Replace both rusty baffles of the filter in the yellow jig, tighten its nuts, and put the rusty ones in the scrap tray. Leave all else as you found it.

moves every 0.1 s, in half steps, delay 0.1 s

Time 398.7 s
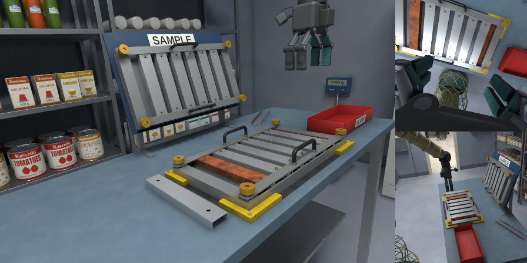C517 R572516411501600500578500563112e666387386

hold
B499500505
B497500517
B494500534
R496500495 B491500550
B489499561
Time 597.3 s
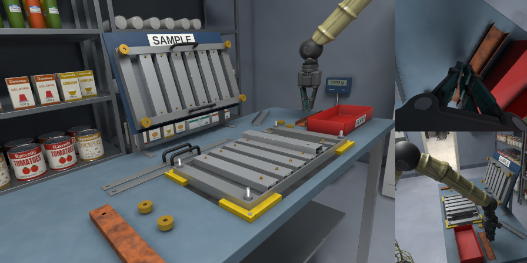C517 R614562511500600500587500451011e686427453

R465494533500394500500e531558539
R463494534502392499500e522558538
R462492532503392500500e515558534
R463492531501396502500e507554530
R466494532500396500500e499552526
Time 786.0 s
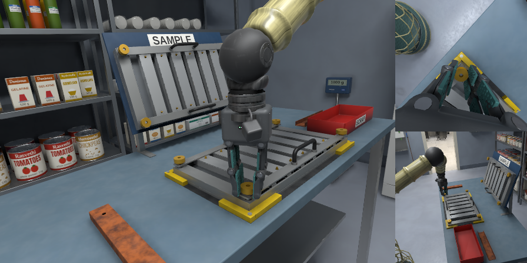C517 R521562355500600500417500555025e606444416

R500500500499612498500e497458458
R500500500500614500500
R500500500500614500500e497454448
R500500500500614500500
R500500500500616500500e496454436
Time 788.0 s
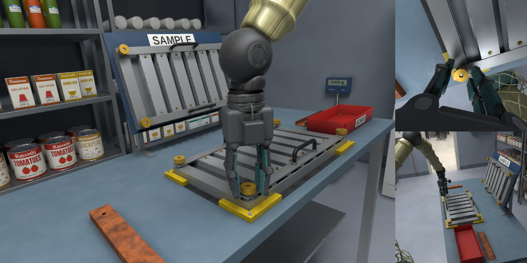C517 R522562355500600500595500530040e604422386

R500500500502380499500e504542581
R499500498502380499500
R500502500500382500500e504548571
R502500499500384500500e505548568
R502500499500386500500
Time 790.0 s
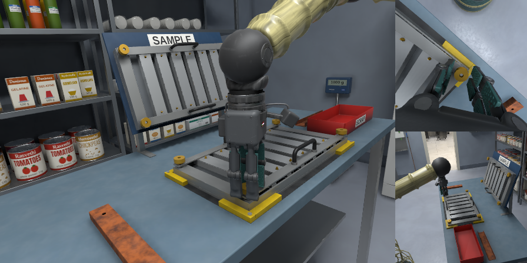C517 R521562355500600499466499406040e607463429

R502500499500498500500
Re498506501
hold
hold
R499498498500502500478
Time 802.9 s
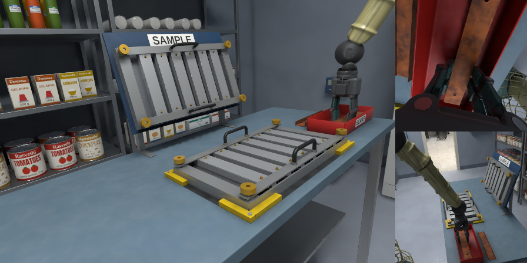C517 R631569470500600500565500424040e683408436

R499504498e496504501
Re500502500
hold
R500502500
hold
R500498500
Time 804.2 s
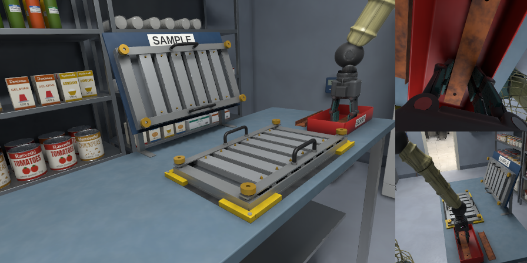C517 R631570469500600500565500424046e682408436

hold
R502494499
R502488499
R500472500
R499456498
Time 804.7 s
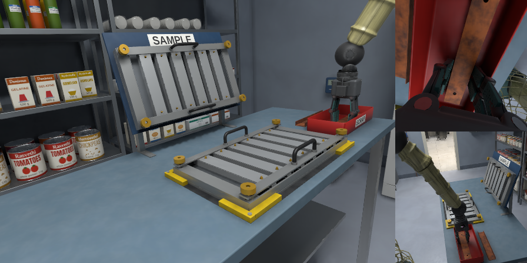C517 R631568469500600500565500424045e684407434

R495444504e531476478
R488440511500502500500e532480482
R473452527e516494496
R456470544e497512512
R436490566e475532530
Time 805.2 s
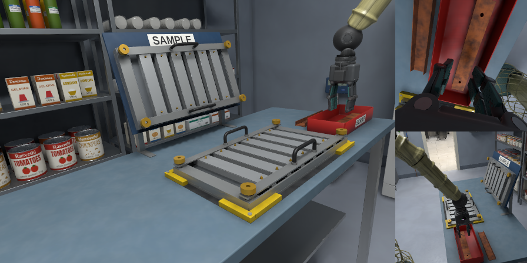C517 R627555474500600500565500424045e689404432

R422502580e459546542
R421508579e453550544
R428506571e456546539
R447504553e468536528
R466502535e478524518
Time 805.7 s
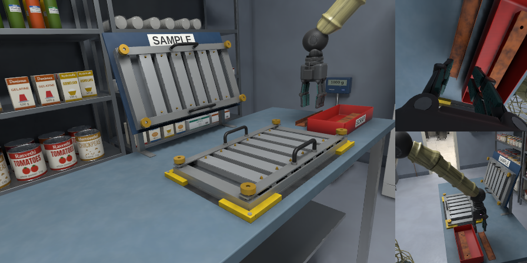C517 R608555493501600499565499424045e678416442

R483502517e489512508
hold
hold
R500498497
hold
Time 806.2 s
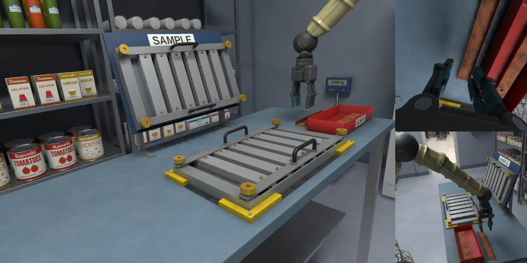C517 R605556497500600500565500424045e677417443

hold
R501504502500500500473
R505512504
R511524509
R514534512
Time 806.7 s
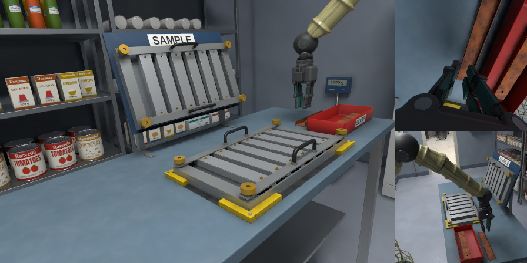C517 R606558498500600500565500424018e676419444

R514542512
R511544509e497526520
R506540505e496524518
R502530503e494518512
R502520499e492510506
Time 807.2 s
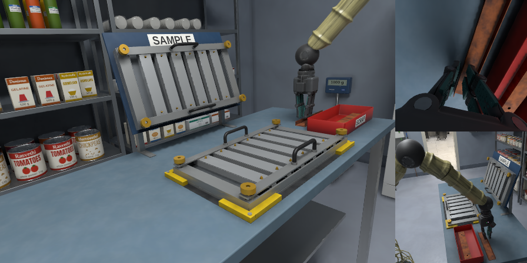C517 R609569500500600500565500424018e675425449

R500512497e495506504
Re498502501
hold
hold
R499498498500500500482
hold
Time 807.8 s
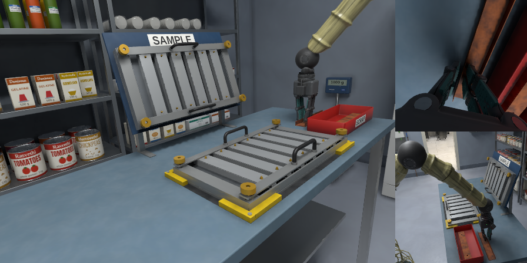C517 R609571500500600500565500424018e674426449

hold
hold
hold
R500494500
R500488500
R502480499
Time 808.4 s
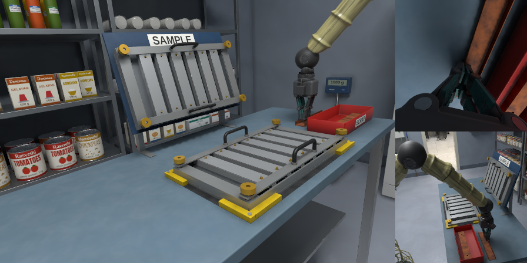C517 R609570500500600500565500424001e675425449

R500474497
R501466494
R505458489
R510450480502498499500e526466479
R521448465502496499500e535460473
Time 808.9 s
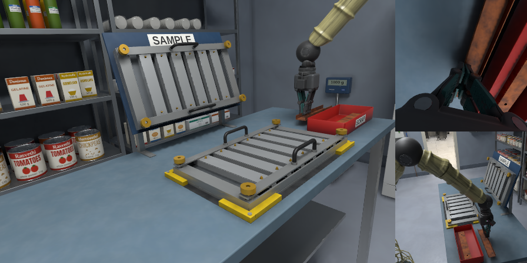C517 R610562499500600500565500424001e679419445

R533452447500494500500
R543464427499492498500
R551480414499490498500
R550494412499488498500e535460463
R547500422499490498500e531468471
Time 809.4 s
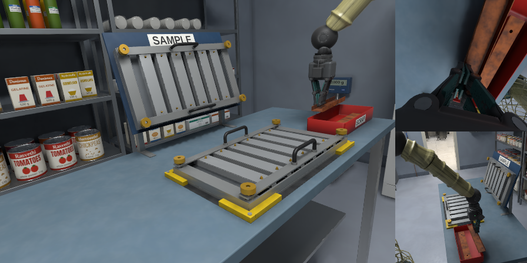C517 R620553482500600501570501429001e689406434

R537502442499494498500e520476476
R522502462499496498500
R509502479
R504500492
hold
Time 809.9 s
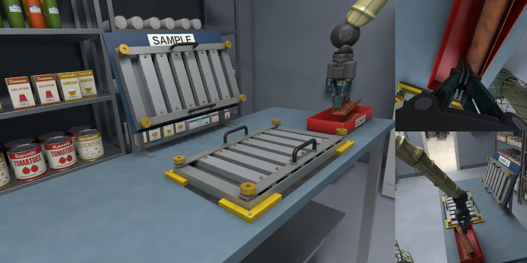C517 R627554470500600500573500432001e692402431

hold
hold
R499502498
R499506498
R499516498
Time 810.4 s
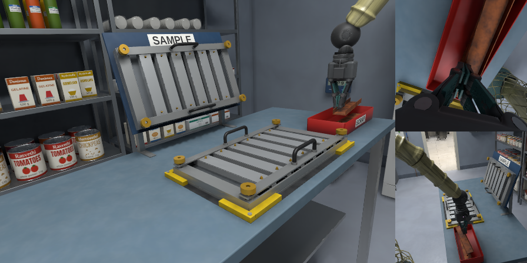C517 R627554470500600500573500432001e691403431

R499526498
R500534500
R500536500e483518517
R500532500
R499524498
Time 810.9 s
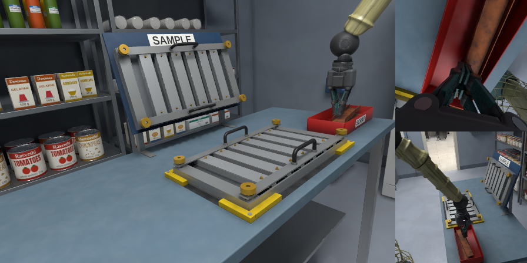C517 R627562470500600500573500432001e686407435

R500514497
R499506498
hold
R500502500
hold
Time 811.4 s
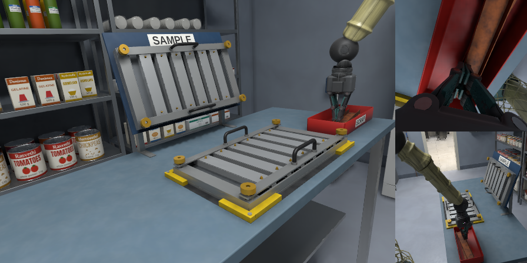C517 R627565470500600500573500432001e685408436

hold
R500502497500500500510
hold
R500498500
R500486500
R500468497
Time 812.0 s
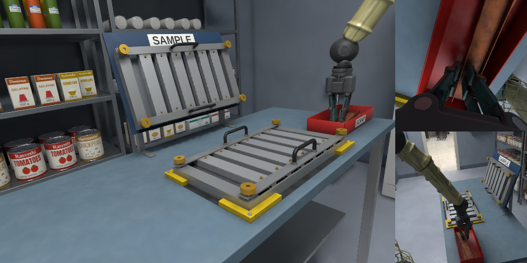C517 R627565470500600500573500432016e685407435

R500450497501500502492e529476479
R499434498e540472474
R500422500e547468469
R500412500e548466463
R500406497e548468461
